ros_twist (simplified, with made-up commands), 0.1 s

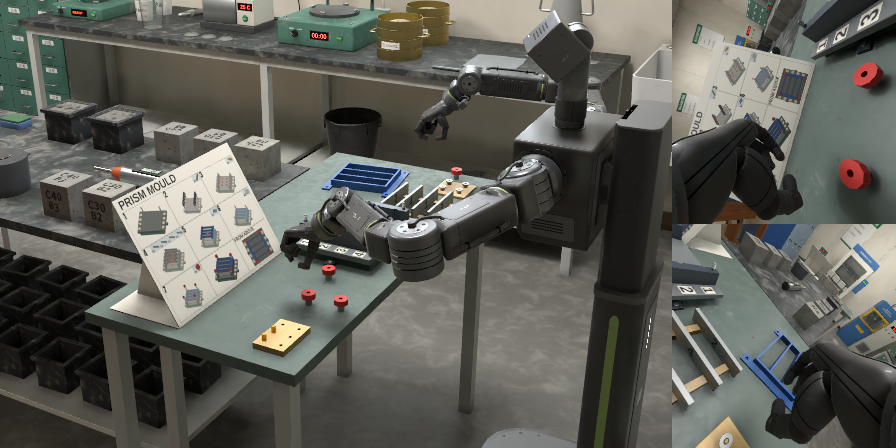R 533 -404 956, 0 0 -100, 97 26 0, 11, tips 14 23 91, 14 56 91, 6 37 63, -8 34 56, -18 32 50. L 535 337 898, 24 36 -90, -92 38 -9, 11, tips 15 -23 91, 14 -56 92, 5 -37 62, -9 -34 56, -18 -33 50. Base. Camera -427 1887 1815, 44 -80 -41, -88 -48 -1

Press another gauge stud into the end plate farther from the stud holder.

right_twist: {linear: {x: 0.000, y: 0.000, z: 0.000}, angular: {x: 0.00, y: 0.00, z: 0.00}}
right_gripper: {position: 0.011}
right_thumb: {thumb_x: 0.000, thumb_y: 0.000, thumb_z: 0.000}
right_index: {index_x: 0.000, index_y: 0.000, index_z: 0.000}
right_middle: {middle_x: 0.000, middle_y: 0.000, middle_z: 0.000}
right_ring: {ring_x: 0.000, ring_y: 0.000, ring_z: 0.000}
right_little: {little_x: 0.000, little_y: 0.000, little_z: 0.000}
left_twist: {linear: {x: -0.040, y: 0.224, z: -0.071}, angular: {x: 0.61, y: -0.19, z: -0.18}}
left_gripper: {position: 0.011}
left_thumb: {thumb_x: 0.000, thumb_y: 0.000, thumb_z: 0.000}
left_index: {index_x: 0.000, index_y: 0.000, index_z: 0.000}
left_middle: {middle_x: 0.000, middle_y: 0.000, middle_z: 0.000}
left_ring: {ring_x: 0.000, ring_y: 0.000, ring_z: 0.000}
left_little: {little_x: 0.000, little_y: 0.000, little_z: 0.000}
cmd_vel: {linear: {x: 0.000, y: 0.000}, angular: {z: 0.00}}
